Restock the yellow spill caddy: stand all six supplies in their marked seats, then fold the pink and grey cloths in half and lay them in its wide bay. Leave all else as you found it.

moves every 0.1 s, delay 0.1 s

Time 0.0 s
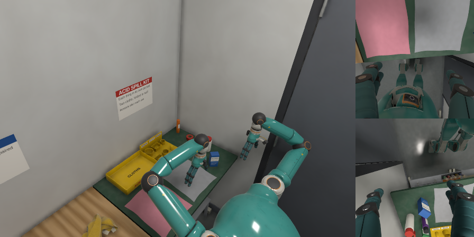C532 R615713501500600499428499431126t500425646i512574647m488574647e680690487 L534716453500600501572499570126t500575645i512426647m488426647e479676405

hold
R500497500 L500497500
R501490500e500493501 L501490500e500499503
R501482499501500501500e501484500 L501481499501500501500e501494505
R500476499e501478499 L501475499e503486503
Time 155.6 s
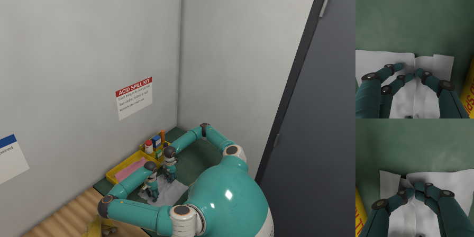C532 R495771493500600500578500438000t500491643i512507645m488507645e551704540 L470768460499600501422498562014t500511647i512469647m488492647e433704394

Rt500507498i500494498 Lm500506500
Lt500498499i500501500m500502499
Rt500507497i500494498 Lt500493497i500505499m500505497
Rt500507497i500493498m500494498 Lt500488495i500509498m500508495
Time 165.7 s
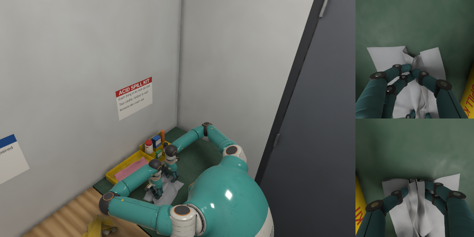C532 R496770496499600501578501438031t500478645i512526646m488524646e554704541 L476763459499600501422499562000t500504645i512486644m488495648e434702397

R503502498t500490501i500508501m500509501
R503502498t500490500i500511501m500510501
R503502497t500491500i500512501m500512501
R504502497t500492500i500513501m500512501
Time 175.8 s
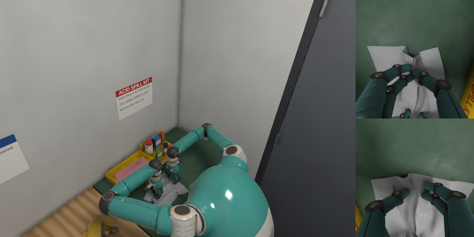C532 R500770493501600500579500438023t500482642i512525645m488520645e555706541 L477763459499600501422499562000t500504645i512486644m488495648e434702397

R497502503t500499501m500499500
R497502503t500500501i500494500m500499501
R497503503
R496503503t500503499i500490498m500496499
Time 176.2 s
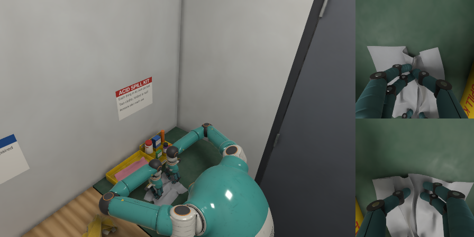C532 R499770493501600500579500438021t500483643i512524646m488518645e554705541 L477763459499600501422499562000t500504645i512486644m488495648e434702397

R496502504t500506498i500487498m500494498
R497502503500500501500t500506498m500493498
R497502503t500505499i500491499
Rt500504499i500494499m500494499
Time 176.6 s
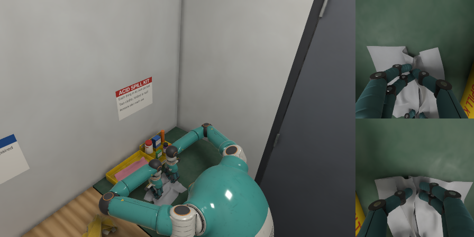C532 R498770494500600500579500438010t500488642i512515645m488515644e554705541 L476763459499600501422499562000t500504645i512486644m488495648e434702397

R498502502t500504499i500496499m500495499
R497502502t500504499i500496499m500495499
R497502503m500494499
R497503503i500497500
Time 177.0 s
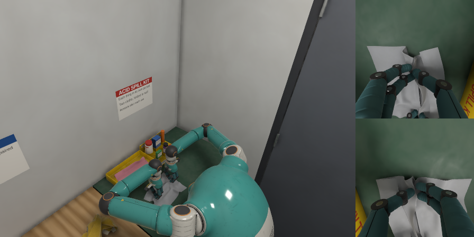C532 R497771495500600500579500438002t500492641i512510644m488512644e554706541 L476763459499600501422499562000t500504645i512486644m488495648e434702397

R497503503
R498502502t500503499i500496499m500494499
Rt500503500
Rm500495499
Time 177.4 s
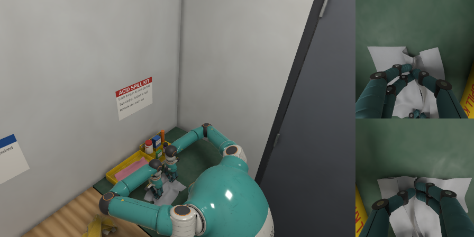C532 R496771495500600500579500438000t500493641i512510644m488510644e554706541 L476763459499600501422499562000t500504645i512486644m488495648e434702397

Rt500503499i500495499m500494499
Rt500503499
Rt500504499i500495499m500493498
hold
Rm500493498
Rt500505498i500494498m500492498
R499502501 L499499500
R499498501 L497497501
R499493501 L495495502
